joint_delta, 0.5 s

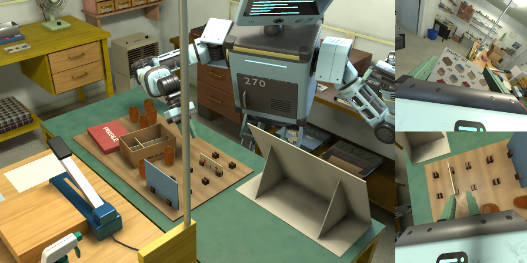R joints 83 56 -57 116 -96 68 -11, 494 -177 126, 25 53 -81, 90 -43 0, 26. L joints 30 45 63 144 -98 85 24, 355 431 385, 97 -20 -11, -17 -96 24, 110. Torso joints 436. Base. Camera 1668 386 966, -77 -35 -53, -41 91 0

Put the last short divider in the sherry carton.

R507429456498442489548500 L501502501500501500502500
